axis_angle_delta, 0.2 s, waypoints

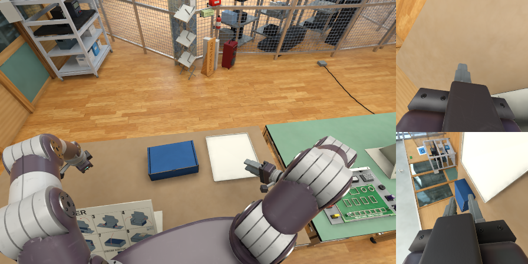R 363 -375 147, 81 46 -37, -32 -18 -93, 30. L 583 357 137, 30 16 -94, -79 -52 -34, 0. Base. Camera 16 -25 914, 61 -18 -77, -29 -96 0

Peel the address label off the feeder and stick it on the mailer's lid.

right position: 0.1 0.0 0.0
left position: 0.0 0.0 0.0; rotation: -0.95 0.30 -0.01 0.1; gripper: 0.0
base: -1.3 1.8 -6.2
